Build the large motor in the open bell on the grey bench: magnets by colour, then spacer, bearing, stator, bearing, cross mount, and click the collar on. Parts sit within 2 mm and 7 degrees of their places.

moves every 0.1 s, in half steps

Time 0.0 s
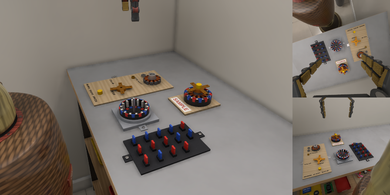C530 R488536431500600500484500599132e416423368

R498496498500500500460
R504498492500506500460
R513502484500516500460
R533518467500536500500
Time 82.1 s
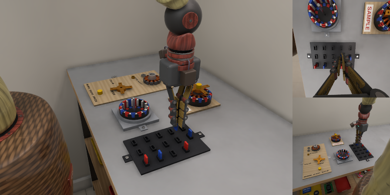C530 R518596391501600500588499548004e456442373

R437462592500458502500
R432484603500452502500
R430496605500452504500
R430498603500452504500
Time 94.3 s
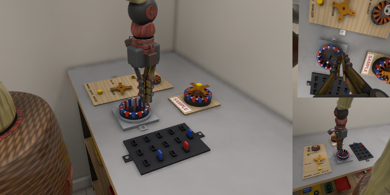C530 R496601426501600501579499562005e448444391

hold
hold
hold
hold
R500486498
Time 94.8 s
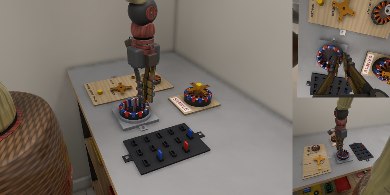C530 R496601426501600501579499562014e448445391

R502476500
R508478504
R510488506500500502500
R508502506
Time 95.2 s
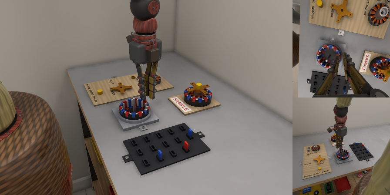C530 R498598428500600501579500562014e448444390

R506512504
R500520500
R496522496
R496516496
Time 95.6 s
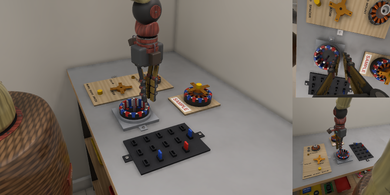C530 R498601428500600501579500562014e450445392

hold
hold
R498510498
R500508498
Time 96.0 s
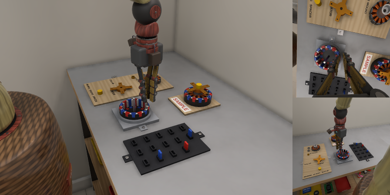C530 R498601428499600500579500562014e450446392

R502492498
R508478490500502498500
R529476463500506498500
R550484432502512498500
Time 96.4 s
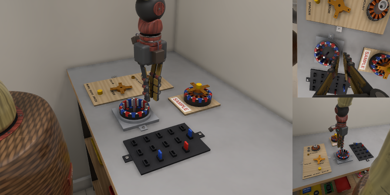C530 R502599423500600500580500560014e450444390

R571492407502516500500
R584494395500518500500
R590496391498520500500
R584498393498520498500
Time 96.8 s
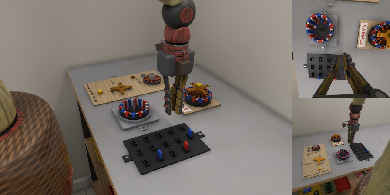C530 R520598402499600501588500548014e458446380

R573500409498516498500
R553504428498512498500
R531514459
R511524484498502498500
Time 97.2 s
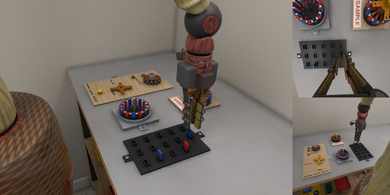C530 R530600390500600501591500542014e465448373

R500518498
R498506500
hold
hold
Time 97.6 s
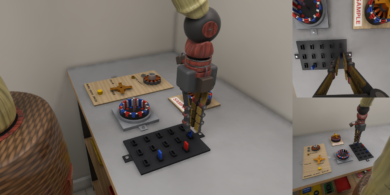C530 R530603390500600500591500542014e467450374

R498508500
R498518500
R498516500
R500506498500500500486
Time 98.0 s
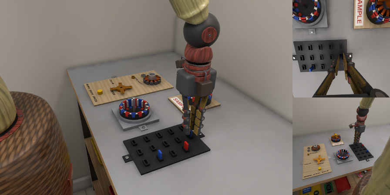C530 R530606391500600500591500542014e468452375

hold
hold
hold
hold
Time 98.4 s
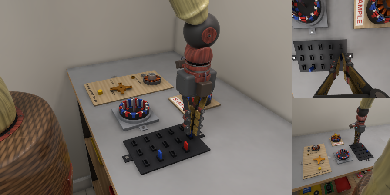C530 R530606390500600500591500542006e469452375

hold
hold
hold
hold
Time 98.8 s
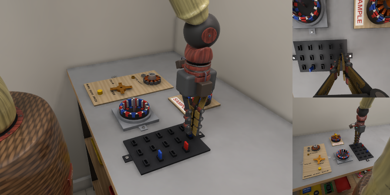C530 R530606390500600500591500542004e469452375

hold
R500494498
R498478500
R492460504500502500500
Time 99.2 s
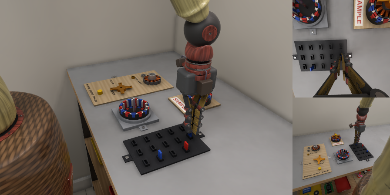C530 R530605390500600500591500542004e468451374

R473440523500506500500
R450434546500510500500
R427452571500514500500
R409480585500516502500
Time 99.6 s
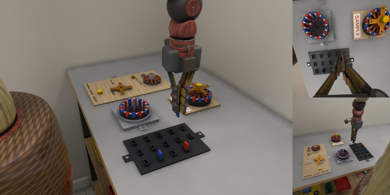C530 R518593402501600499594500534004e457443377

R403498594500518504500
R409498591502518504500
R423498575502516504500
R440500554502512502500
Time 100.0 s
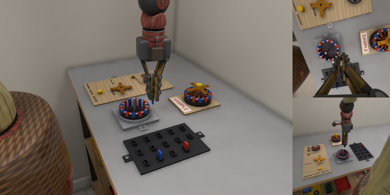C530 R501593419499600499597501523004e448441384

R465508529
R486516511502502502500
hold
R500504498
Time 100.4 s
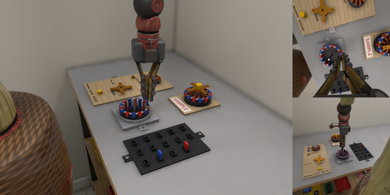C530 R499596422498600500598502522004e448442387

hold
hold
hold
hold
hold
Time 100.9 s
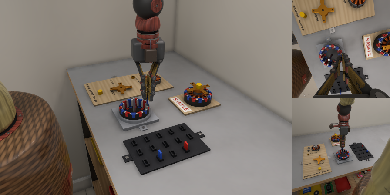C530 R498596422499600500598502522004e447442387

hold
hold
R498500496
R498502496
R498508496
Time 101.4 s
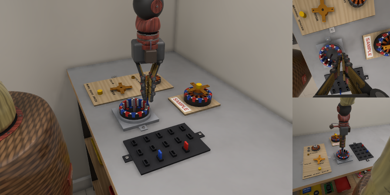C530 R498597422498600500598502522004e448442387

R498510498
R498508498
hold
hold
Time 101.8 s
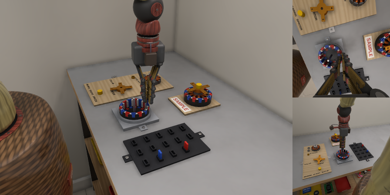C530 R498599422498600500598502522004e449443388

R498504498
R498510498
R498514498
R498512498500500500510
